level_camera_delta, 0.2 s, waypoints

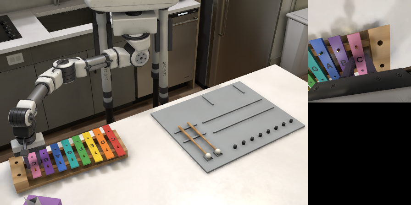R -460 979 955, 0 100 0, -90 0 -43, 29. Base. Camera 1041, 0 59 81, 100 0 0

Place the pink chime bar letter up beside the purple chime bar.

R500500500500500500515 B500500500
